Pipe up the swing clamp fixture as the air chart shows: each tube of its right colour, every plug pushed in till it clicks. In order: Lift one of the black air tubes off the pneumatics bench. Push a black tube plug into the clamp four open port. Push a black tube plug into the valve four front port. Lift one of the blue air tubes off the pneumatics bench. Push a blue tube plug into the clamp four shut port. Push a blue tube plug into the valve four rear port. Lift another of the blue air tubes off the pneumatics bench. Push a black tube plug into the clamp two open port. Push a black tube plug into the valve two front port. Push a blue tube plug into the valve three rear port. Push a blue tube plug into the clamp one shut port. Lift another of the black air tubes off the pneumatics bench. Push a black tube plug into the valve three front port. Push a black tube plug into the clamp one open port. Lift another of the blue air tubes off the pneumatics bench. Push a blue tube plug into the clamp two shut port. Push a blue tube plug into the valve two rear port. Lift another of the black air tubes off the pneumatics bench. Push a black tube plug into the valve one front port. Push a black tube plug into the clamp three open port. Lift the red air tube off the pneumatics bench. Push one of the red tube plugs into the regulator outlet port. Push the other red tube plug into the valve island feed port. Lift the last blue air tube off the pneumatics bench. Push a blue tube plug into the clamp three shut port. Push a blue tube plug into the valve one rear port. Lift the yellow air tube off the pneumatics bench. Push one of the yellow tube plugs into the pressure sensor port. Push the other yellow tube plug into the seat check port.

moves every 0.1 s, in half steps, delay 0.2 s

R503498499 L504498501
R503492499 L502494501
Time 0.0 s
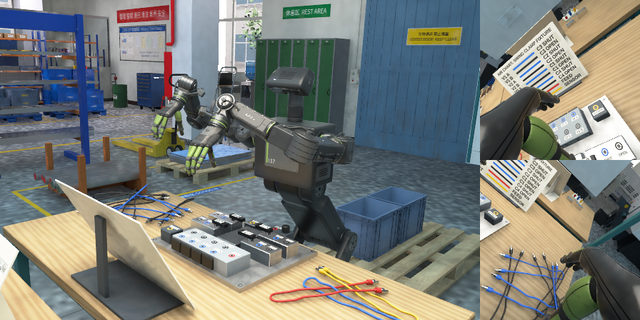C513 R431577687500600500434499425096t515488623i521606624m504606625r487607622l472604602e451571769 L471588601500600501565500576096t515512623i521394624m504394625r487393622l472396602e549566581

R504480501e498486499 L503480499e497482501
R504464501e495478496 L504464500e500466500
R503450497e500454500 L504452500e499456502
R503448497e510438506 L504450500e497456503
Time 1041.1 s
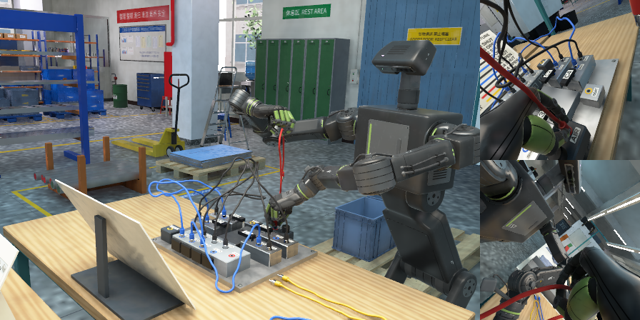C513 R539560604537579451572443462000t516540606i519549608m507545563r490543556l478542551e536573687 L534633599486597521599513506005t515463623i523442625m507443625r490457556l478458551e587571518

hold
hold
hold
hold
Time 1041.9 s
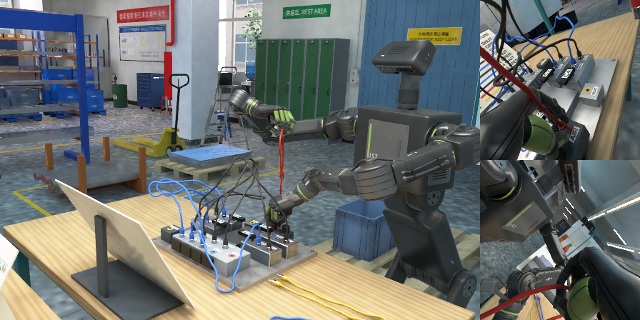C513 R539560604537579451572443462000t516540606i519549608m507545563r490543556l478542551e536573687 L534634599486597521599513506005t515463623i524443625m505444624r490457556l478458551e588573518

hold
hold
hold
hold
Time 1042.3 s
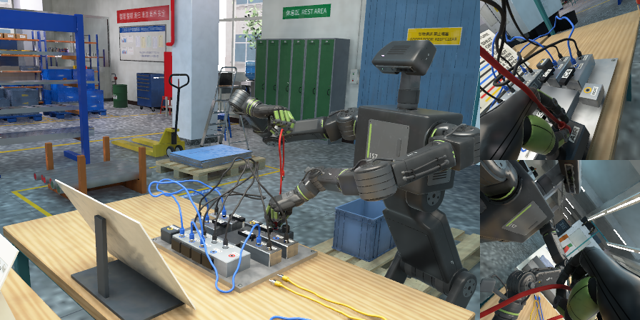C513 R539560604537579451572443462000t516540606i519549608m507545563r490543556l478542551e536573687 L534634599486597521599513506005t515463623i524443625m505444624r490457556l478458551e588573518

hold
L507510498
L507504498
L505502498
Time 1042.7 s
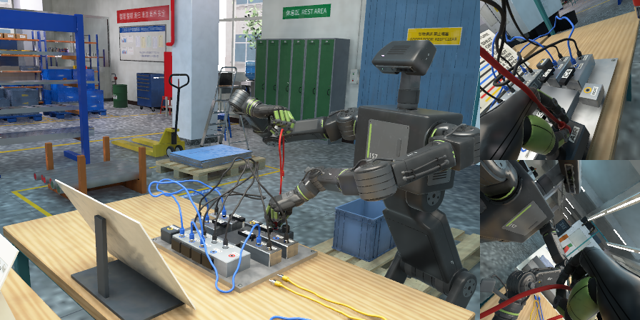C513 R539560604537579451572443462000t516540606i519549608m507545563r490543556l478542551e536573687 L534634599486597521599513506005t515463623i524443625m505443624r490457556l478458551e588573518

L505498498t502484494i497512495m500509496
Lt501494499i499504499m500503499
Lt500501500i500499500m500498500
Lt500503500i500497500m500496500
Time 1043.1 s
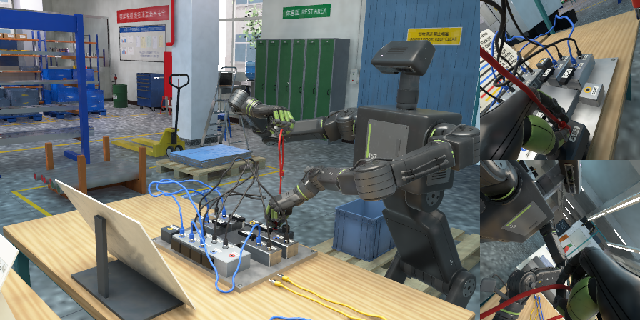C513 R538561604537579451572442462000t516540606i519549608m507545563r490543556l478542551e536573687 L534633599487597521599512506006t515463623i523442625m505444624r490457556l478458551e588573518

Lt500505500i500496500m500495500
Lt500507500i500495499m501493500r500502503l501502502
Lt500505501i500495500r500501503l500501503
Lt500503501i500498500m501497501r500502507l501502506
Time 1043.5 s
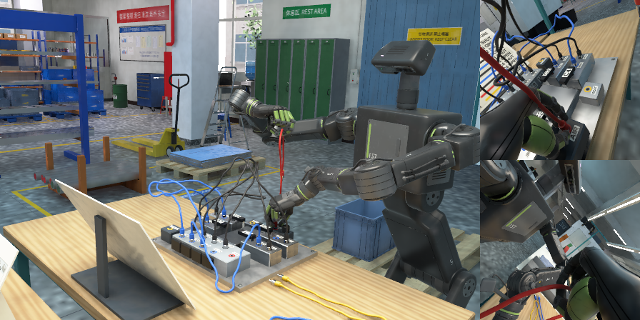C513 R539560604537579451572443462000t516540606i519549608m507545563r490543556l478542551e536573687 L534634599487597521599512506016t515468623i524437625m505438625r490458557l478459552e588573518

L503494499t500507501i500494501m500493501r500501505
L503476497t500507500i500494500m500493500r500500504l500500503
L502452494t500506500r500500502l500500502
L502432490501498498500r500500502e496454488
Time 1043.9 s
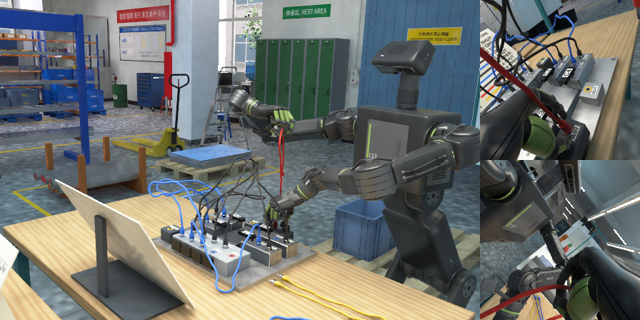C513 R539560604537579451572442462000t516540606i519549608m507545563r490543556l478542551e536573687 L535630599487597521599512506032t515477624i524429626m506429625r490459564l478460558e588572517

L505420482501496498500e499448485
L517416472501492498500l501500501e508450475
L530420460501490496500r500501501e517450462
R503498497500502500500 L545432451504492495500e528456451
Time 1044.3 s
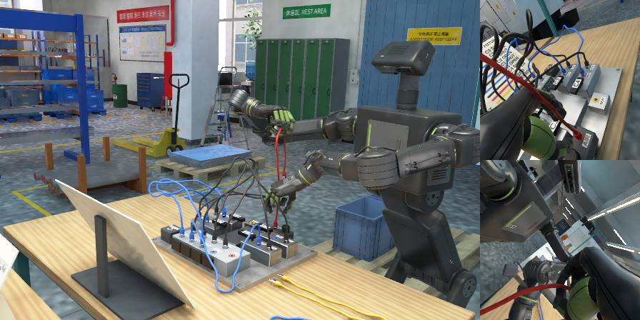C513 R539560604537579451572442462000t516540606i519549608m507545563r490543556l478542551e536573687 L537614594488597521599510510035t515478624i524428625m506428625r490459565l479461559e588562513

R503494497500504500500 L554442444504492495500
R504492495500508500500 L558448439502490494500
R503490493500510500500 L557450436502490494500
R503490493500512500500 L551450434502492494500
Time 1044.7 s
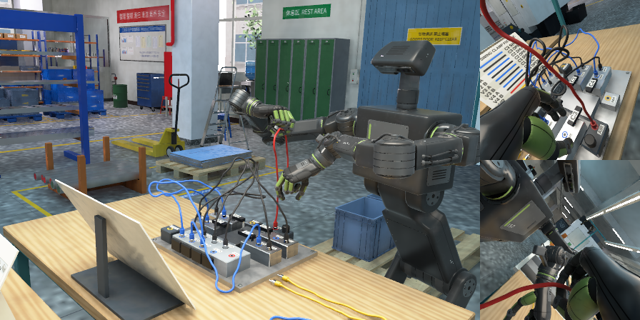C513 R538560603535579449571442459000t516540606i519549608m507545563r490543556l478542551e537573688 L546603583489597522598507516035t515478624i524428625m506428625r490460566l479461560e596554502

R504488491500516500500 L545452427502492494500e562470445
R503488486500520500500 L539452423504492495500e574468443
R503488482500522500500 L532454422504490495500
R503488475500524500500 L526458427501492496500
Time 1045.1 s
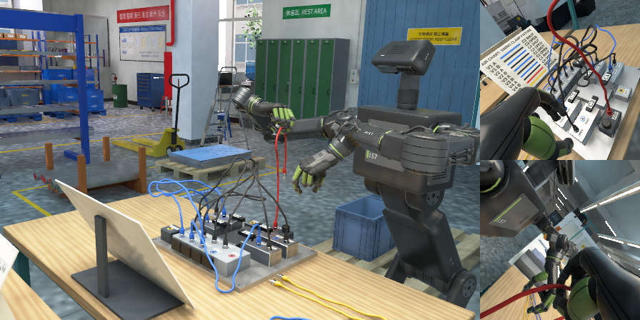C513 R538558601529579446566442451000t516540606i519549608m507545563r490543556l478542551e538571691 L556592568491597523597504522035t515478624i524428625m506428625r490460566l479461560e610547489

R502484473500526500500 L520460433501494496500
R501486470500526500500 L517468444501494496500
R500490466499526502500 L514476458501494498500
R501490464499528502500 L509486478
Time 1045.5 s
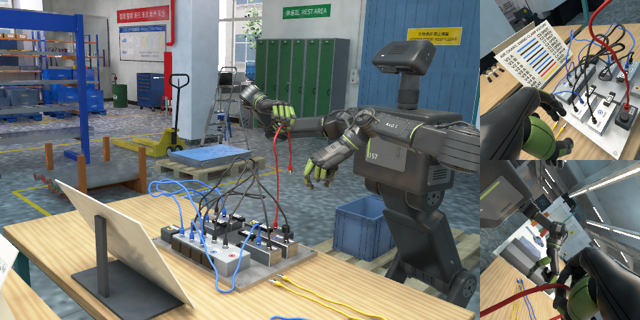C513 R538555595519579441555442440000t516540606i519549608m507545563r490543556l478542551e539570693 L560584553492597524596501528035t515478624i524428625m506428625r490460566l479461560e625544480

R500492461500528500500
R500494457500528500500
R501494453500528500500
R502494451500526500500
